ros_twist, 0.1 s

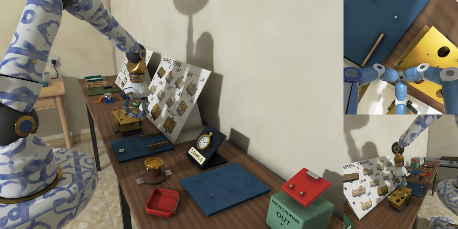R 438 231 934, 0 0 -100, -13 99 0, 13, tips 0 -14 132, 13 7 133, -12 7 132. Base. Camera 189 -603 1303, 39 84 -38, 90 -43 -1

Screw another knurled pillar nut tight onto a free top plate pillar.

twist: {linear: {x: 0.000, y: 0.000, z: 0.000}, angular: {x: -0.08, y: -0.01, z: -2.14}}
gripper: {position: 0.000}
thumb: {thumb_x: 0.000, thumb_y: 0.000, thumb_z: 0.000}
index: {index_x: 0.000, index_y: 0.000, index_z: 0.000}
middle: {middle_x: 0.000, middle_y: 0.000, middle_z: 0.000}
cmd_vel: {linear: {x: 0.000, y: 0.000}, angular: {z: 0.00}}
